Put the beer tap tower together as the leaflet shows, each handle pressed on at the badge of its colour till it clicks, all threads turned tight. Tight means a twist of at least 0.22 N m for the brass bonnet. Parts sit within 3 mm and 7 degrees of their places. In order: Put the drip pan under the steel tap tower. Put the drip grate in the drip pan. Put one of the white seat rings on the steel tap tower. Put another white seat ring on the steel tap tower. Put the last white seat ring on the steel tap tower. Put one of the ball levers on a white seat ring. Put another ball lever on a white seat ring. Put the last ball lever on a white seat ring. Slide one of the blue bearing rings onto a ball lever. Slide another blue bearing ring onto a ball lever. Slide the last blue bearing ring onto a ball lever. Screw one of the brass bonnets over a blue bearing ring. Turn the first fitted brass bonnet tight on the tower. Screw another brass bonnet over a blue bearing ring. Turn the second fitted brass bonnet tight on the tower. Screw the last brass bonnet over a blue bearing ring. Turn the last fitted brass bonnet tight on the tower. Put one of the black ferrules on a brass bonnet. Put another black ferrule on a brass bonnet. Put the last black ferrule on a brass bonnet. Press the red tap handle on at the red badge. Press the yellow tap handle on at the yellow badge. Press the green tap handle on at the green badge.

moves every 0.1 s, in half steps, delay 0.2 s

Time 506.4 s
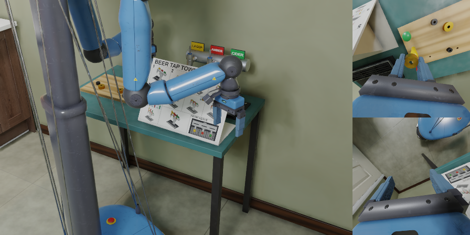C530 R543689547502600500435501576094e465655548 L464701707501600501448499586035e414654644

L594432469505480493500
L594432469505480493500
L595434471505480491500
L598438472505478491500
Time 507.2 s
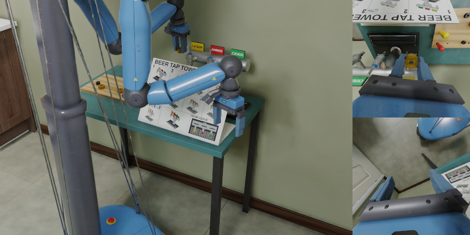C530 R543689547502600500435501576094e465655548 L503673694509599510425501566035e437646651

L593480485487484509500
L575492490487488511500
L555502495490492507500
L534508497493494504500
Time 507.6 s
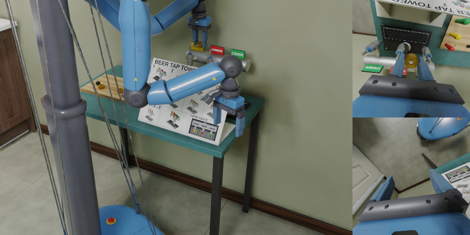C530 R543690547502600500435501576094e465655548 L528664689505600506415501553035e457634655

L517510498
L506508499498500501500
L503504501
hold
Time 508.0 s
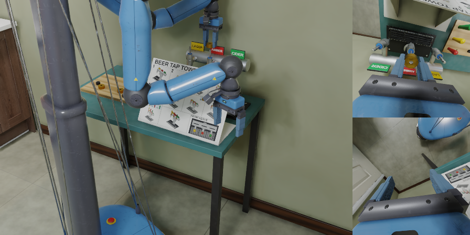C530 R543690547502600500435501576094e465655548 L536665688500600500413500549035e465626657

hold
hold
L497506499
L497514499
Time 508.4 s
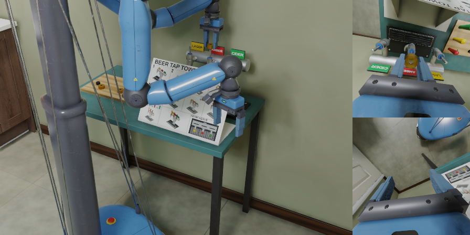C530 R543690547502600500435501576094e465655548 L537666688500600500413500549035e466625658

L497518499
L499516498
hold
L500502500
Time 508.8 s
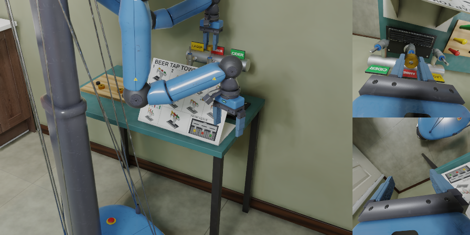C530 R543689547502600500435501576094e465655548 L537669688500600500413500549035e465626657

hold
hold
hold
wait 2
L497498499
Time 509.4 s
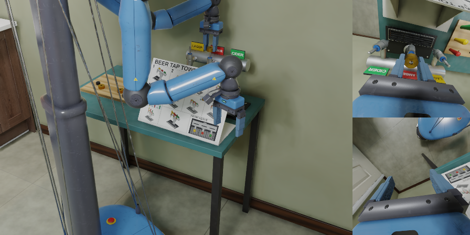C530 R543689547502600500435501576094e465655548 L537670688500600500413500550035e465626657

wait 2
L500500500
hold
L500506500
L500520500
L499530498
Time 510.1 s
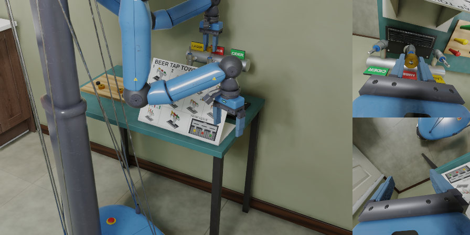C530 R543689547502600500435501576094e465655548 L537670688500600500413500549035e465626657

L500532500
L500526500
L500516500
L500510500
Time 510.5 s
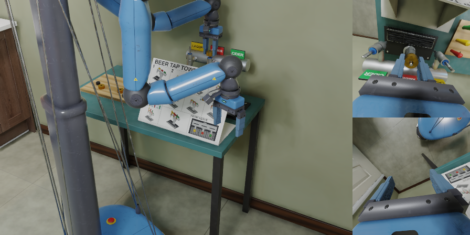C530 R543689547502600500435501576094e465655548 L537676688500600500413500550035e464627657

L501506502
L501502502502476499500
L498500501502436499500
L497500499500410500500
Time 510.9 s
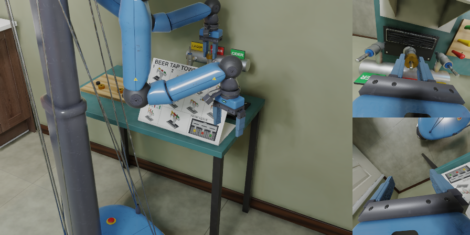C530 R543689547502600500435501576094e465655548 L537679688500600500413500550035e464627657

L497500499500404500500
L499500498500402500500
L500502496500400500500
L501502497500400500500
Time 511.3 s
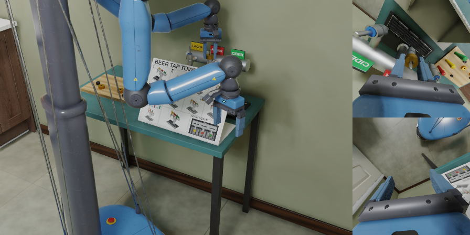C530 R543689547502600500435501576094e465655548 L537679688500600500400500502035e463627657

L502500499500402500500
L501500502500402500500
L501498502502400499500
L499498503502400499500
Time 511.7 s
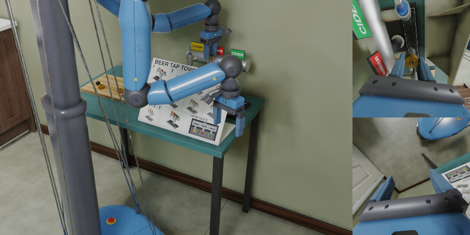C530 R543690547502600500435501576094e465655548 L537680688500600500432500427035e464627657

L498500501500402500500
L497500499500424500500
L497498499500462500500
hold
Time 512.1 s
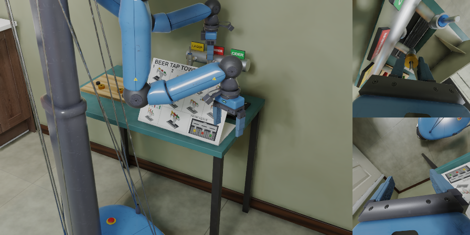C530 R543689547502600500435501576094e465655548 L537680688500600500491500400035e464627657

hold
L497502499
L497504499500510500500
L497504499500550500500
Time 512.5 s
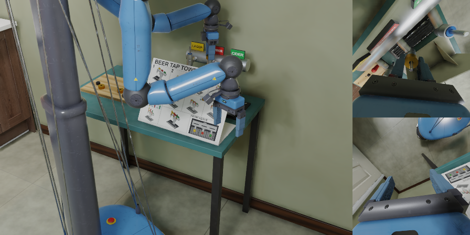C530 R543690547502600500435501576094e466655548 L537680688500600500517500401035e464627657

L497502499501594502500
L497502499501614502500
L497502499501620502500
L498502501500620500500
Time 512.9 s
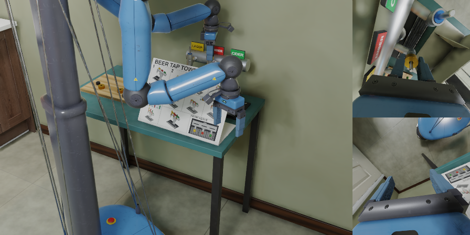C530 R543690547502600500435501576094e466655548 L537680688500600500470500404035e464627657

L498502501500618500500
L498502501500618500500
L498502501500618500500
L498502501500618500500
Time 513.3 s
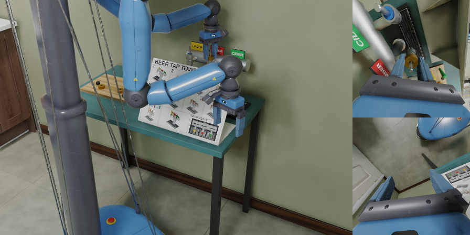C530 R543690547502600500435501576094e465655548 L537680688500600500411500454035e463627657

L498502501500618500500
L500502500500618500500
L500502500500620500500
L500502500500620500500
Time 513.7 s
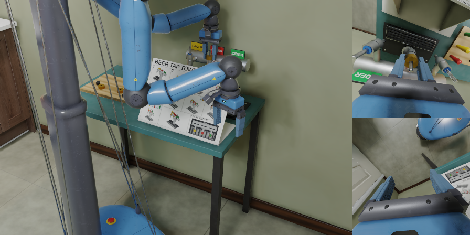C530 R543690547502600500435501576094e465655548 L537680688500600500413500550035e463628657

L500502500500618500500
L500502500500618500500
L500502500500618500500
L500502500500618500500
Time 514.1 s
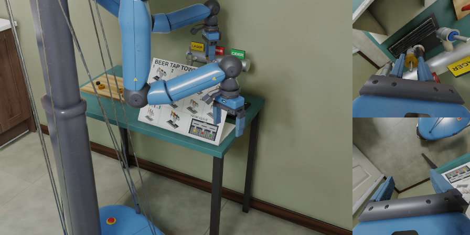C530 R543689547502600500435501576094e465655548 L537680688500600500485500599035e463628657

L500502500500618500500
L500502500500618500500
L502502499500618500500
L501502497500620500500
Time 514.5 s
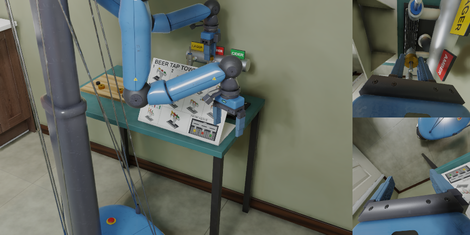C530 R543689547502600500435501576094e465655548 L537680689500600500567500574035e463627657

L501502497500620500500
L499502498500618500500
L499502498500618500500
L499502498500618500500
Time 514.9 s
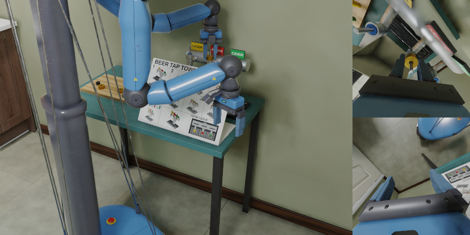C530 R543689547502600500435501576094e465655548 L537680689500600500600500494035e464627657

L499502498500610500500
L499502498500570500500
hold
L499502498500504500500
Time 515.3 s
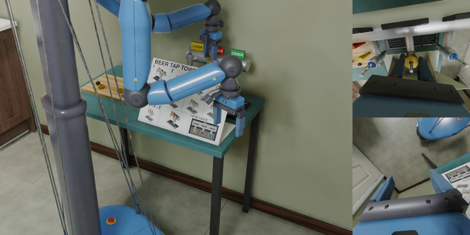C530 R543690547502600500435501576094e466655548 L537680689500600500564500423035e464627657

hold
L499502498500498500510
hold
hold
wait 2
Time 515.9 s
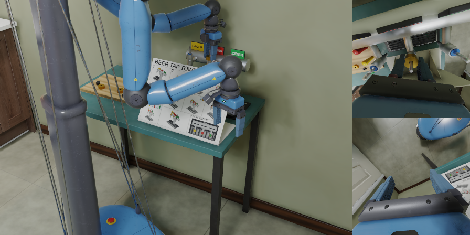C530 R543689547502600500435501576094e465655548 L537680689500600500560500420035e464627657

L500500500500500500500
L500498500500492500500
L500498500500450500500
L500498500500406500500
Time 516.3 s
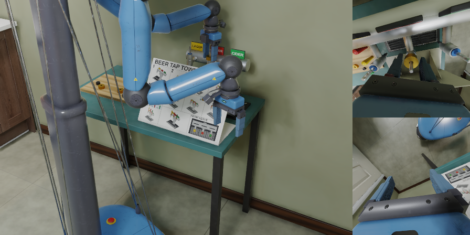C530 R543690547502600500435501576094e465655548 L537681688500600500560500420045e464627657

L500498500500386500500
L500498500500382500500
L500500500500382500500
L500500500500382500500
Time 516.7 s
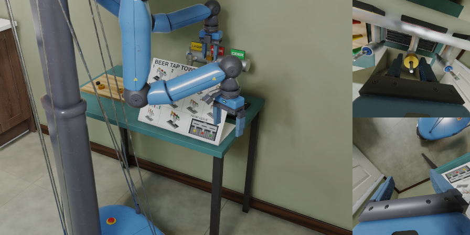C530 R543689547502600500435501576094e465655548 L537681688500600500590500456045e464627657

L500500500500382500500
L500498500500382500500
L498498501500382500500
L498500501500382500500
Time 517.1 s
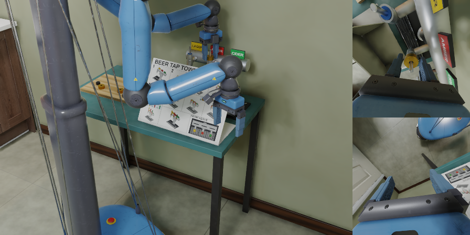C530 R543689547502600500435501576094e465655548 L537681688500600500585500552045e464627657

L500500500500382500500
L499500498500382500500
L499500498500382500500
L500500500500382500500
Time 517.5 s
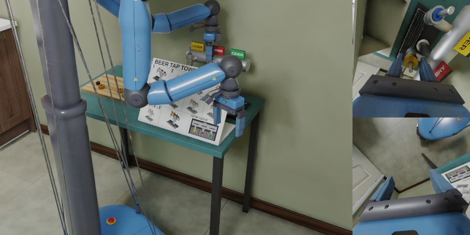C530 R543689547502600500435501576094e465655548 L537681689501600500512500599045e463627657

L500498500500382500500
L500498500500382500500
L500500500500382500500
L500500500500382500500
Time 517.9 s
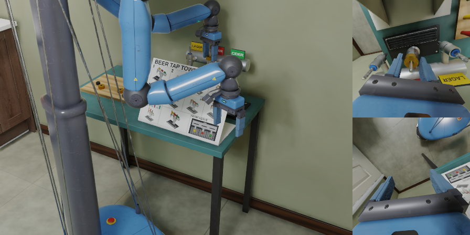C530 R543689547502600500435501576094e465655548 L537680688501600500430500572045e463628657

L500498500500382500500
L500498500500382500500
L498500501500382500500
L498500501500382500500
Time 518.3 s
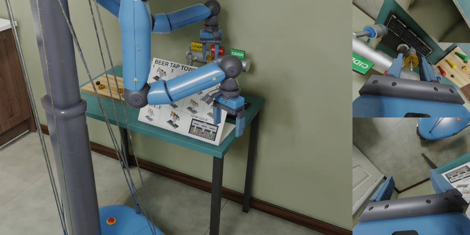C530 R543689547502600500435501576094e465655548 L537680688500600500400500502045e464627657

L500498500500382500500
L500498500500380500500
L500500500502382499500
L499500498502390499460
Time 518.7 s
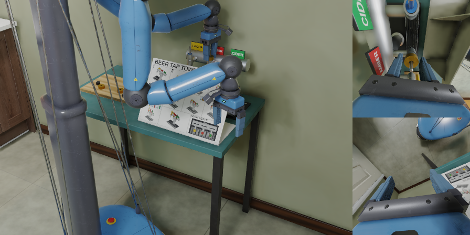C530 R543689547502600500435501576094e465655548 L537680689500600500445500417045e464627657

L499498498500432500460
L500498500500476500460
hold
L500500500500500500464
